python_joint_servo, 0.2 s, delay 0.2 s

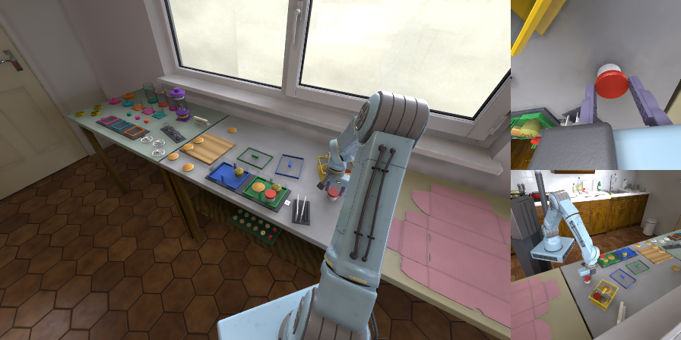R joints 43 40 9 103 -21 44 10, 476 -304 840, 0 0 -100, -76 -65 0, 43. Torso joints 466. Base. Head -18 42. Camera 20 159 1461, 71 -23 -67, -31 -95 0
arm.servo_j([0.742, 0.697, 0.158, 1.796, -0.365, 0.771, 0.173])
arm.gripper.move(0.043)
torso.move(0.466)
base.move(0.000, 0.000, 0.000)
head.move(-0.313, 0.732)

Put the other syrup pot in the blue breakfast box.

arm.servo_j([0.742, 0.676, 0.158, 1.793, -0.365, 0.796, 0.168])
arm.gripper.move(0.034)
